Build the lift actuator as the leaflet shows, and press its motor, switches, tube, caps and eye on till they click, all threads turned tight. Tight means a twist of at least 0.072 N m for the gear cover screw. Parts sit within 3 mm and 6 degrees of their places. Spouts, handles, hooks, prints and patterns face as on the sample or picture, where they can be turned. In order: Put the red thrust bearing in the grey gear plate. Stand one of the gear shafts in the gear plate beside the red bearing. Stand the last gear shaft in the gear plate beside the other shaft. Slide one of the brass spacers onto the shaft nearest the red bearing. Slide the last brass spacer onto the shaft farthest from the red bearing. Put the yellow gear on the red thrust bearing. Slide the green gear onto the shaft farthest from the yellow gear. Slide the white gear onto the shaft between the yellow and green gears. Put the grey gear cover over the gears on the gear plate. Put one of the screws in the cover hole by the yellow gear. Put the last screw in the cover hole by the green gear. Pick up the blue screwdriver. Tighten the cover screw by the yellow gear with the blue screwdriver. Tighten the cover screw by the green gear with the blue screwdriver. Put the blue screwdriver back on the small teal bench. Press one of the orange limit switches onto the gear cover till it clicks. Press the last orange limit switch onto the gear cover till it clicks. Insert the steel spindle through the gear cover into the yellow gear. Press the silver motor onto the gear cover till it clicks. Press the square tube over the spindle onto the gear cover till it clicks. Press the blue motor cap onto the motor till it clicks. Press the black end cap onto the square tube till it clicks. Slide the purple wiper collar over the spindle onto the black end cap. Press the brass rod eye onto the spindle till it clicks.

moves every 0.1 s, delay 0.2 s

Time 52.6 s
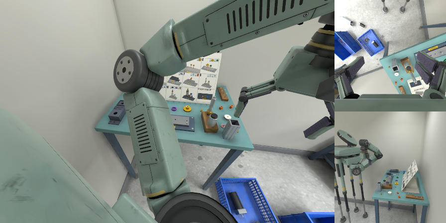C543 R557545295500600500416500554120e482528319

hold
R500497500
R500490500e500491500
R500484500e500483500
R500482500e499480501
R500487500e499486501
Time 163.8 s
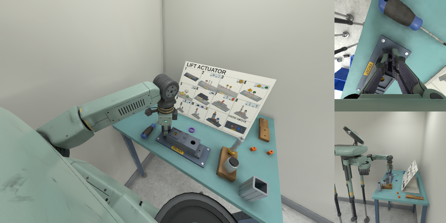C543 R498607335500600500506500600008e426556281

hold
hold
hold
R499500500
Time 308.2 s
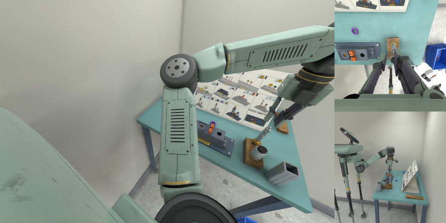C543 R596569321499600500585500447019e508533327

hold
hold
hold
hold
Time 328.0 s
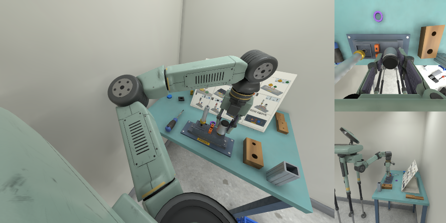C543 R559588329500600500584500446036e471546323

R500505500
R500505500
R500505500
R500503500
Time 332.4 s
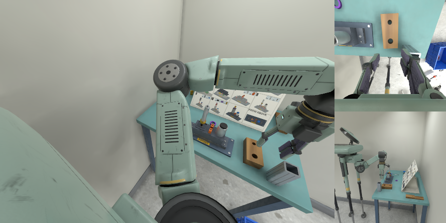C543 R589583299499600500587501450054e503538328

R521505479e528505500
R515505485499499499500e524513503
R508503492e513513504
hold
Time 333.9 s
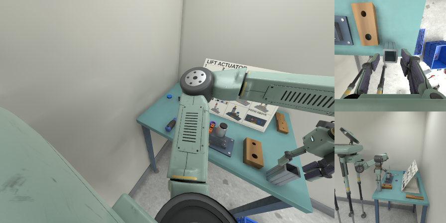C543 R601590287500600500585500448054e522544330

R500518500
R500511500
hold
hold
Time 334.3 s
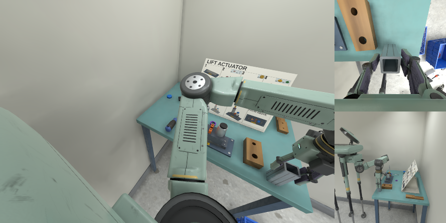C543 R601600288500600500583500445054e522548332

hold
R500499500500500500460
R500500499500500500460
R500500499500500500460
R500500500500500500460
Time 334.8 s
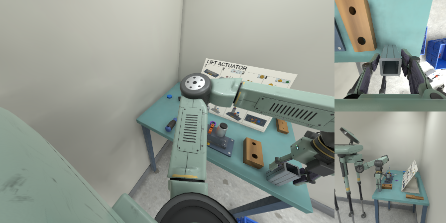C543 R601600288500600500583500445052e522549332

R500500500500500500460
R500500500500500500490
R500500500500500500490
R500500500500500500490
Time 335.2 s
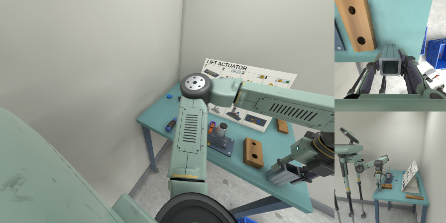C543 R601601287500600500583500445040e522549332

hold
hold
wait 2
R500492500
R500483500
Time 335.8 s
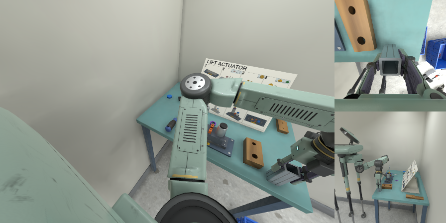C543 R601601287500600500583500445039e522549332

R500477500
R499475500
R500478500
R500483500
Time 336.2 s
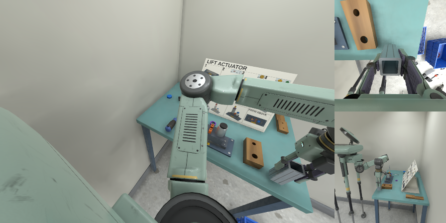C543 R601595287500600500583500445039e522546331

R500491500
hold
hold
hold
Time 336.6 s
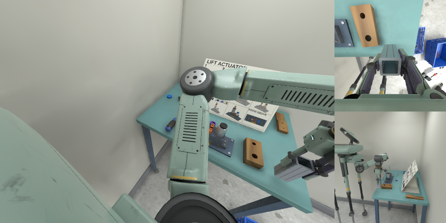C543 R601588288500600500583500445039e522543330

B505506500
B512515500
B519523500
B520524500
R500499500 B515518500
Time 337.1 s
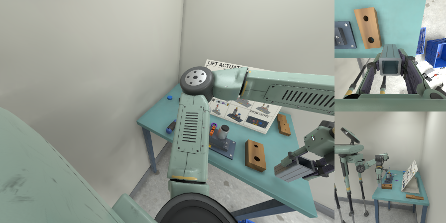C543 R601588287500600500583500445039e523543328

hold
hold
hold
hold
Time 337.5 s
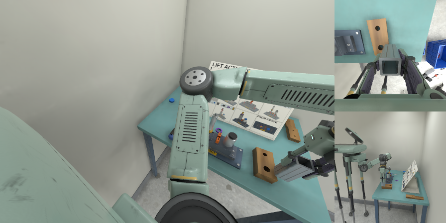C543 R601588287500600500583500445039e522543329

hold
hold
R500497500
R499488500
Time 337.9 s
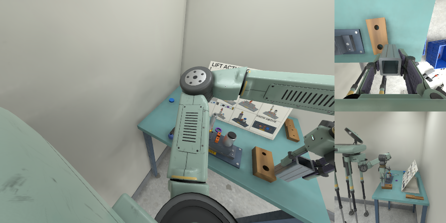C543 R601588287500600500583500445039e522543329

R497477502
R487470510
R475469519
R465471525
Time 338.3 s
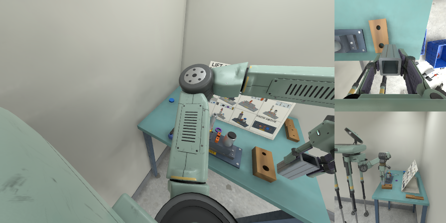C543 R600582288500600500583500445039e522541329

R460474528
R459476529500499501500e460504501
R460477530e462503499
R460477530e456492491
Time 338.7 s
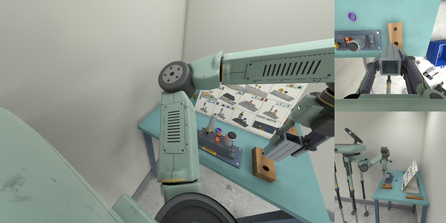C543 R585570299501600500584499445039e507539329

R458476530e456490487
R459476529e461495488
R461476529e462491484
R461477529e464488481
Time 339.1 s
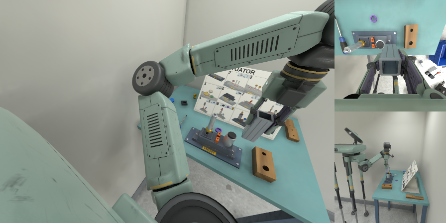C543 R568560311500600500584500446039e489537326

R461477527500499501500e466486478
R464479526e470485476
R470484522e476484477
R481496514e484494486
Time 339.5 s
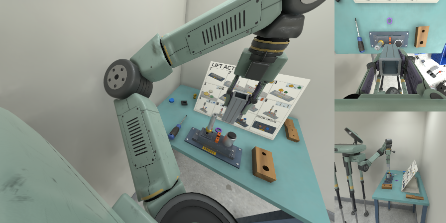C543 R552551323500600499584500446039e474534319

R491506507e490502495
R497508503
hold
hold
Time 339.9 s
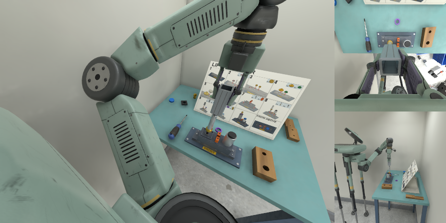C543 R545550328499600499584500446039e467530313

hold
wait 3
R500509500
R499519501500499499500
R499530501
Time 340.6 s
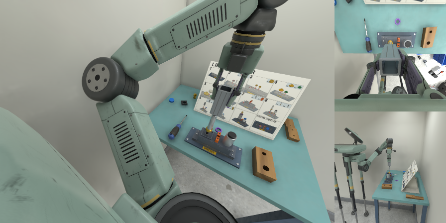C543 R545550328499600500584500446039e467531313

R500534500
R501535500
R500531500
R500525500
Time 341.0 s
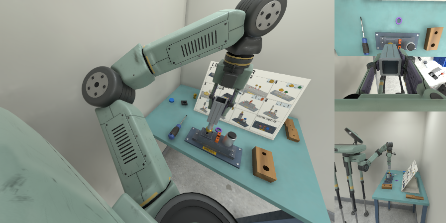C543 R545563329500600500585500447039e463536314

R500517500
R500508500
hold
hold
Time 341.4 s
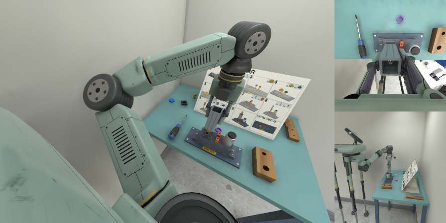C543 R545573329500600499585500447039e461541316

hold
hold
R500500500
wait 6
R500500499
R500501499
R500503499
R500504500
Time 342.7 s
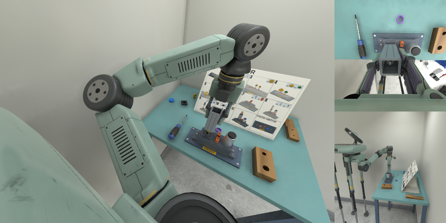C543 R545573329500600500585500447039e460542316

R500505500
R500505500
R500505500
R500505500
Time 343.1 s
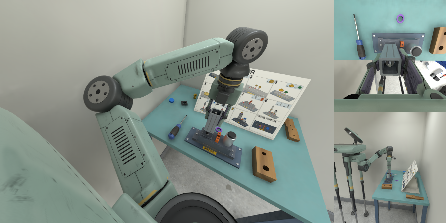C543 R545575328500600499585500447039e460543316

R500505500
R500505500
R500505500
R500505500
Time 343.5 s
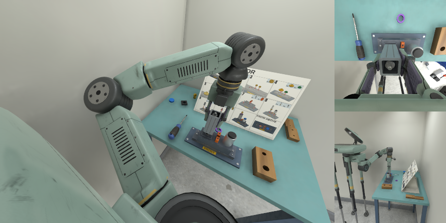C543 R545578329500600499585500447039e460544316

R499505500
R499505500
R500505500
R500505500
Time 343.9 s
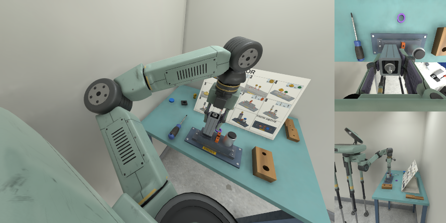C543 R545580329500600500585500447039e459545316

R500503500
R500501500
hold
hold
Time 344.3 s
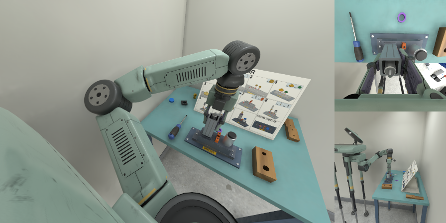C543 R545582329500600499585500447039e459546316

hold
R500500500
R500502500500501501500
R500504500
R500504500
R500503500
hold
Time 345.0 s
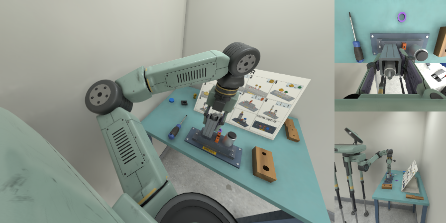C543 R545583329499600499584500446039e459546317

hold
hold
R499502500
R499505500
R499505500
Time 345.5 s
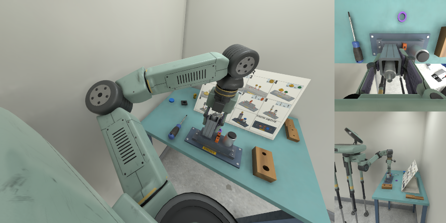C543 R545584329499600499584500446039e459547317

R500507500500499500500
R500508500
R500509500
hold
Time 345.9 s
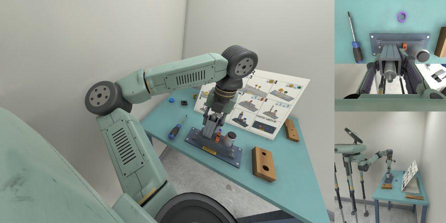C543 R545585329500600500585500447039e458547317

hold
R499503500
R499498500
R499497500
hold
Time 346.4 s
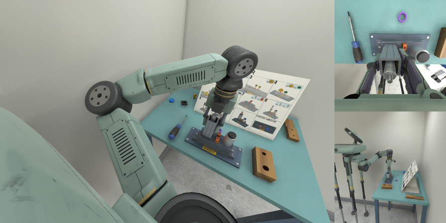C543 R545585329500600500585500447039e458547317

hold
R500499500500500500500
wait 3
R499500500500500500510
R499500500500500500508
hold
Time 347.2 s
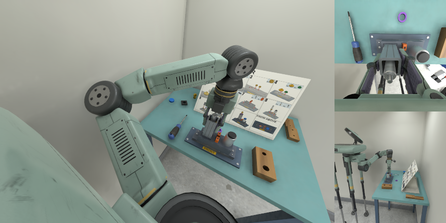C543 R545585329500600500585500447039e458547316

hold
hold
hold
R500486500500500500504
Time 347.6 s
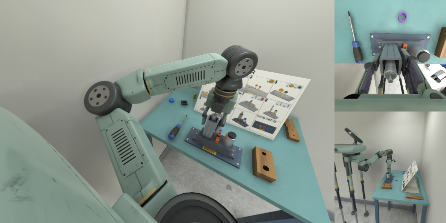C543 R544585329500600500585500447047e458547316

R500471500
R500456500
R499450502
R495449511
